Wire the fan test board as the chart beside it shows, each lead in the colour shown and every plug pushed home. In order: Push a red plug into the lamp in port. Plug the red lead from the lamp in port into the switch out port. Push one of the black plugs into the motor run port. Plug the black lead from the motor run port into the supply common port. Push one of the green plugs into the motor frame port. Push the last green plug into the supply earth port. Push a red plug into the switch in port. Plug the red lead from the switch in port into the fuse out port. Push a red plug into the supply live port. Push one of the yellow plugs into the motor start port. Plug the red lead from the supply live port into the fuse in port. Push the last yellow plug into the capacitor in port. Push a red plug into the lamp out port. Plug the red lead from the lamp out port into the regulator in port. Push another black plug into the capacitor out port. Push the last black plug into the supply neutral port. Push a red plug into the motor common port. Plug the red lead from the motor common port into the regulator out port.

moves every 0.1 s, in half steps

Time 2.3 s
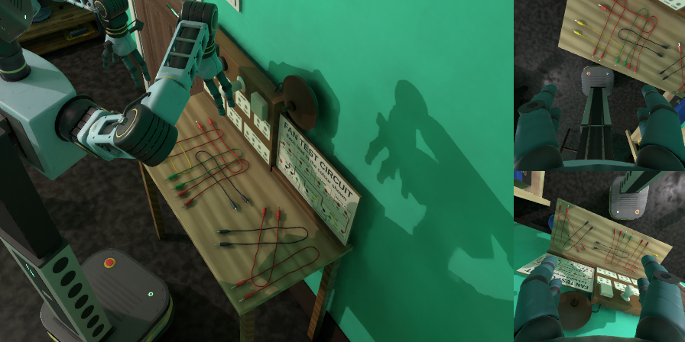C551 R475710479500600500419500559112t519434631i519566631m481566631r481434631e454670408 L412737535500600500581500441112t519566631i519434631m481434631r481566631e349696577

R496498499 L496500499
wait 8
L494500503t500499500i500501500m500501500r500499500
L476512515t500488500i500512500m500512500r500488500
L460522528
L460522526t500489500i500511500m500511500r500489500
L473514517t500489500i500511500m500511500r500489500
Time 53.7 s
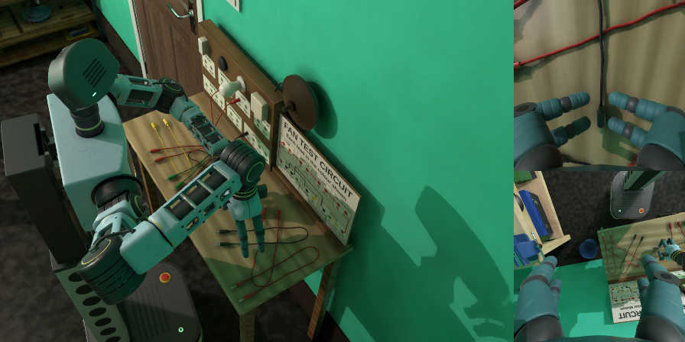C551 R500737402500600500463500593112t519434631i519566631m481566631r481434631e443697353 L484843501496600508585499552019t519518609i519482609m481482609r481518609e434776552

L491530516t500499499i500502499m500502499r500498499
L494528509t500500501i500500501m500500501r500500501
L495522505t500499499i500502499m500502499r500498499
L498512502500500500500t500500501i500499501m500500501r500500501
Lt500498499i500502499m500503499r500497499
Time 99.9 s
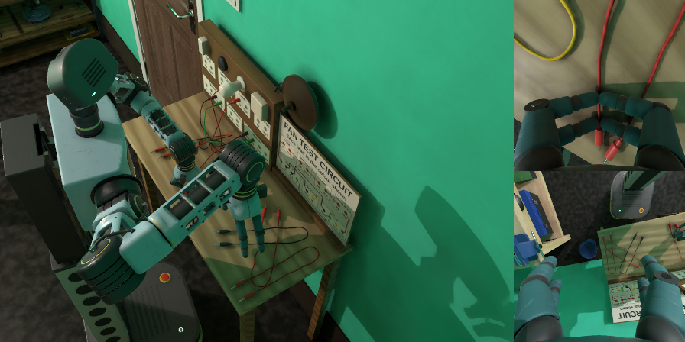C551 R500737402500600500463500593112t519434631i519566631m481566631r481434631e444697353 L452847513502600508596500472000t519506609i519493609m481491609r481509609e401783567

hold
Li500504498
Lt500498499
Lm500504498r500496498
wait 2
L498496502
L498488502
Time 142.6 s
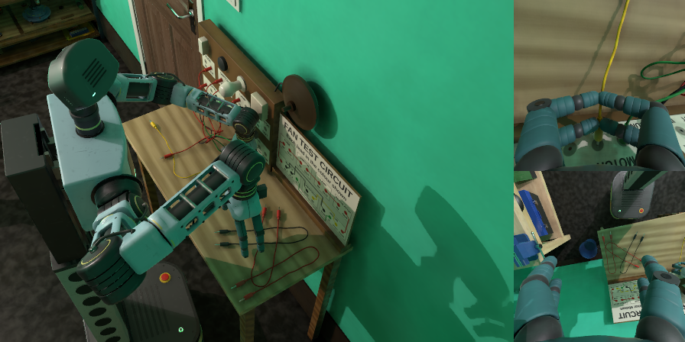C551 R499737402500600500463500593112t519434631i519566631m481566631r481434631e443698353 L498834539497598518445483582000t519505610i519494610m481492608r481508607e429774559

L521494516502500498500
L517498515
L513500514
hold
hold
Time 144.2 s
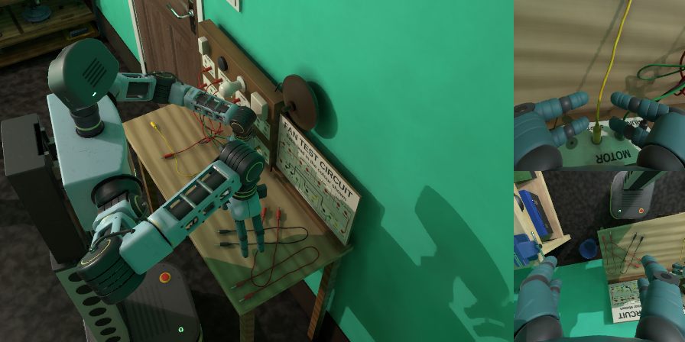C551 R499737402500600500463500593112t519434631i519566631m481566631r481434631e443698353 L496831537498598519444483581024t519520609i519480609m481479609r481520609e428774560

L456454482498468500500m500501500
L446442486494450501500
L440430493492428501500e479482530
L435426500492410499500e478460545
L434434506492398499500e472440556
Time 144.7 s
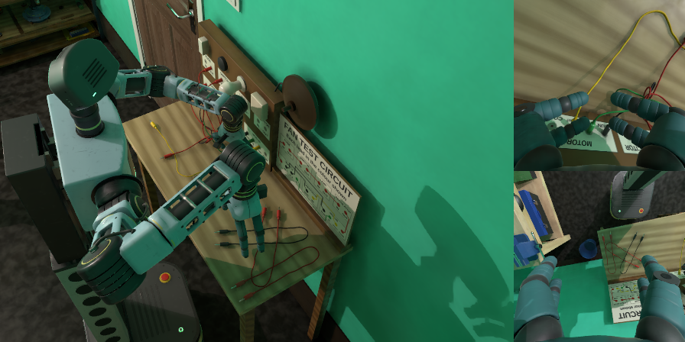C551 R500737402500600500463500593112t519434631i519566631m481566631r481434631e443698353 L485819535492599513415487551024t519520609i519480609m481480609r481520609e424772565

L432450508490392500500e460444556
L433472510489390498500e446464549
L432492515491388496500
L432508517491388496500
L433520521493388493500
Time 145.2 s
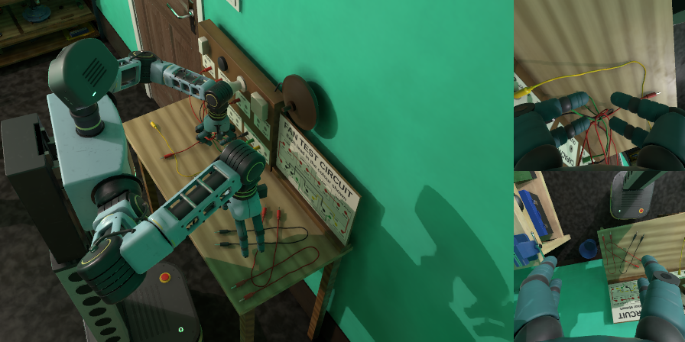C551 R500737402500600500463500593112t519434631i519566631m481566631r481434631e443698353 L472815537491600500403491478024t519520609i519480609m481480609r481520609e413766575

L433524523495390493500
L431526525497390492500
L430528527499390492500
L428530528499390492500
L426538530501390492500
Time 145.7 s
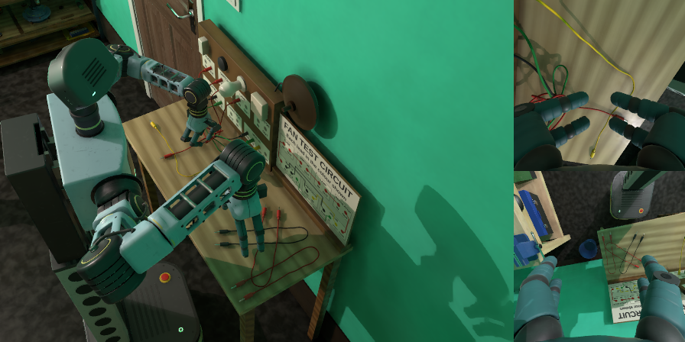C551 R500737403500600500463500593112t519434631i519566631m481566631r481434631e443698353 L459821543500600494445495416024t519520609i519480609m481480609r481520609e393764581

L425548532502390491500
L421560533503390493500
L420568531505392493500
L424572526505402493500
L431568521505416495500
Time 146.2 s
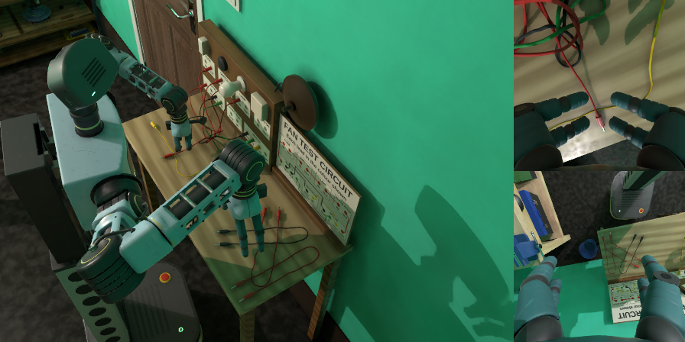C551 R499737403500600500463500593112t519434631i519566631m481566631r481434631e444697353 L444834550508600500516499401024t519520609i519480609m481480609r481520609e376756582

L442558515504438497500
L457546508502460500500
L472530501502478500500
L482518499
hold
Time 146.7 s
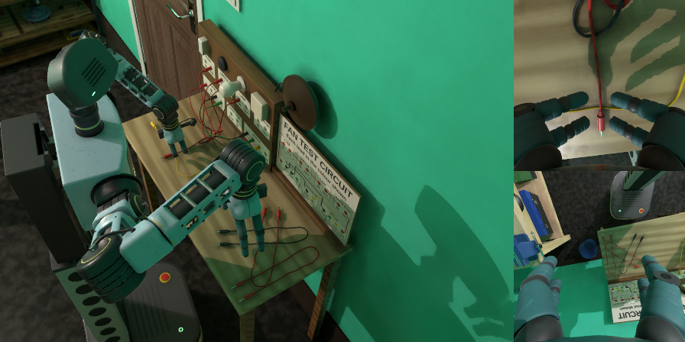C551 R500737403500600500463500593112t519434631i519566631m481566631r481434631e444697353 L437841551508600503539500408024t519520609i519480609m481480609r481520609e372754582

L494504499
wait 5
L500498498
hold
hold
L500500498
hold
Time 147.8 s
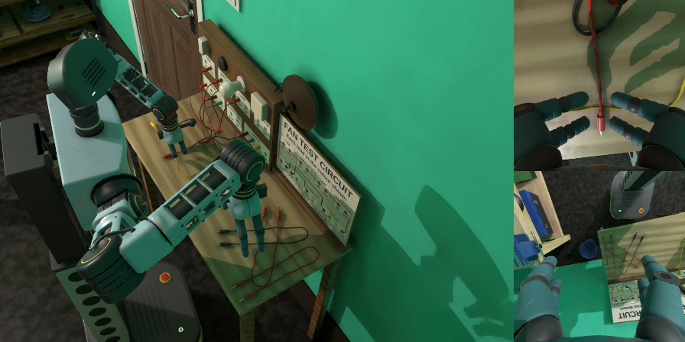C551 R500737403500600500463500593112t519434631i519566631m481566631r481434631e444697353 L437842551508600503539500408024t519520609i519480609m481480609r481520609e372754582

hold
hold
L493506495500498500500t500499499i500502499m500502499r500498499
L488514492500494500500t500497499i500505498m500505498r500496498
L488522490t500499500i500501499m500501499r500499499
L491528494t500498499i500503498m500503498r500497498
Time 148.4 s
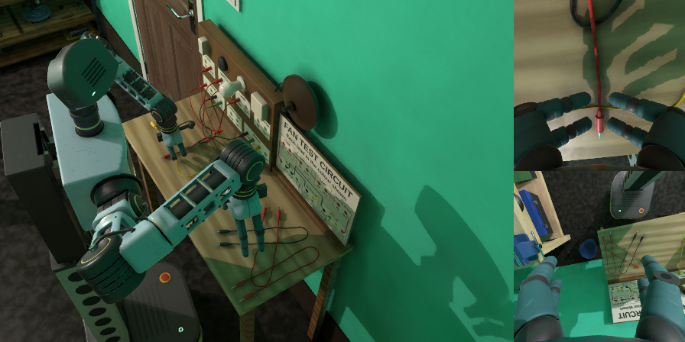C551 R500737403500600500463500593112t519434631i519566631m481566631r481434631e444697353 L436844550508600504541500409020t519518608i519483608m481483608r481518608e372755582

L493524495t500500501i500500501m500501500r500500501
L496520499500498500500t500498499i500503499m500503499r500497499
L500510500t500501501i500499501m500499501r500501501
L504504501t500499500i500502500m500501500r500498500
L509500504t500500501i500499501m500498501r500501501
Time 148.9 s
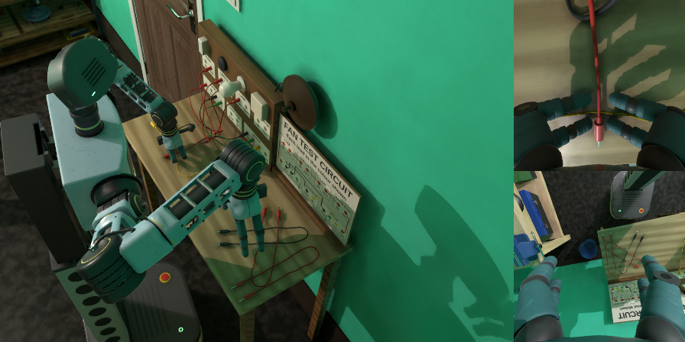C551 R500737403500600500463500593112t519434631i519566631m481566631r481434631e444697353 L436847550508600504542500409017t519518609i519484608m481484608r481516608e372757581

L511500506m500499501
L509502504r500501501
hold
Lm500499501
L498504500
Lm500499502r500501502
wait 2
Lt500495500i500505500m500504501r500496501
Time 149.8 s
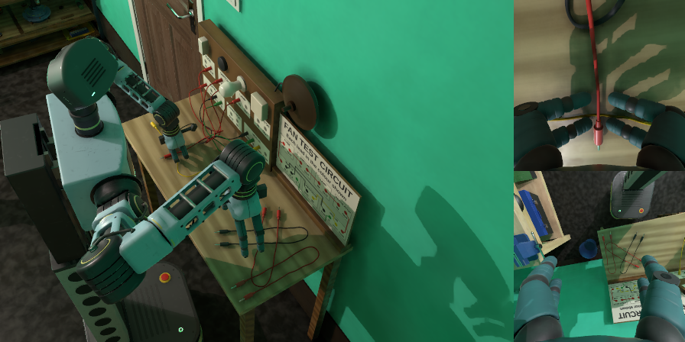C551 R499737402500600500463500593112t519434631i519566631m481566631r481434631e444697353 L437847550507600503542500409018t519517609i519483609m481484608r481516608e373758581

hold
Lt500495500m500504501r500496501
Lt500495500i500505500m500504501r500496501
Lt500495500i500505500m500504501r500496501
Lt500495500m500504501r500496501
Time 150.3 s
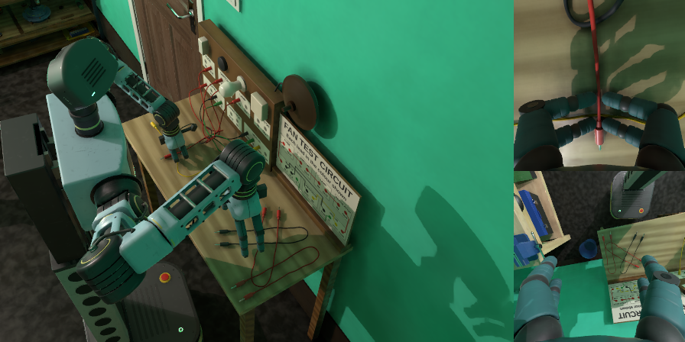C551 R499737403500600500463500593112t519434631i519566631m481566631r481434631e444697353 L437848550507600503542500409004t519510609i519490609m481489608r481511608e373758581

Lt500495500i500505500m500499501r500501501
Lt500495500i500505500
Lt500495500i500505500
Li500506499
Lt500497497i500503497m500502500r500498500
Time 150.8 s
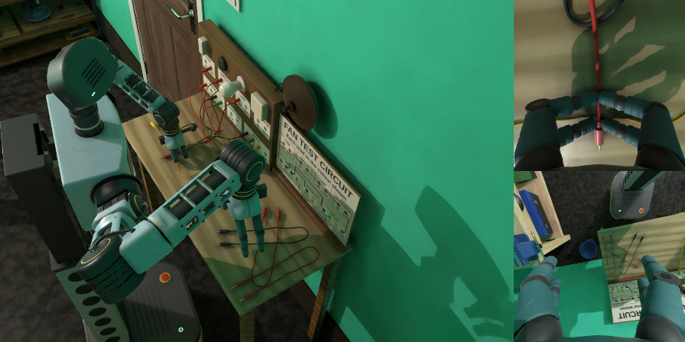C551 R499737403500600500463500593112t519434631i519566631m481566631r481434631e444697353 L437848550508600503542500409000t519506611i519492611m481490608r481510608e373758581

Lt500496496i500506495m500505498r500496498
hold
L498502500r500496499
Lm500503499
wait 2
L498496500
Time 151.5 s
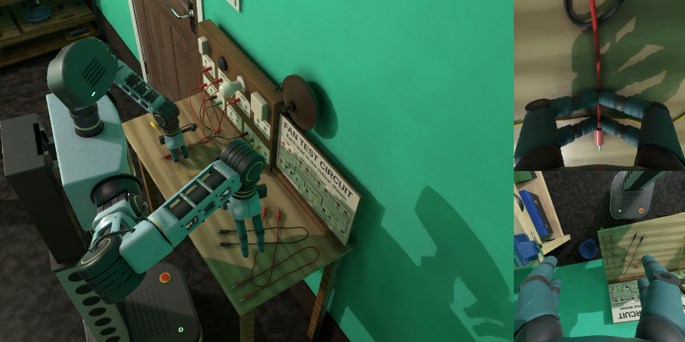C551 R499737403500600500463500593112t519434631i519566631m481566631r481434631e444697353 L437848550507600503542500409000t519506610i519493610m481491608r481509608e373758581

L498488500
L498474502502504498500
L499458506502512500500
L501442516502530502500
L503432528501548504500
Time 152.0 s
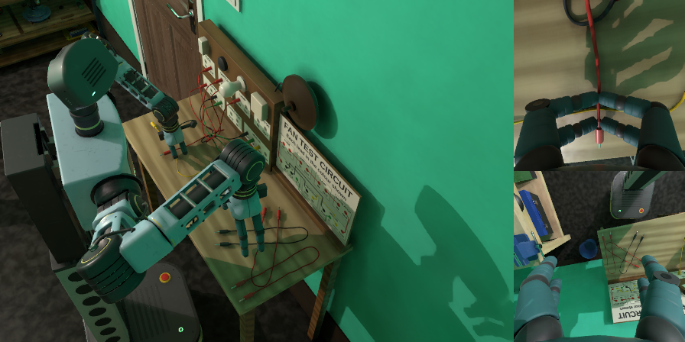C551 R499737403500600500463500593112t519434631i519566631m481566631r481434631e444697353 L437842552508600504536501407000t519506610i519493610m481491609r481509609e372754582

L506426542503570506500
L506422552503588506500
L505426558505600507500
L501430561507606505500
L499440563509608504500
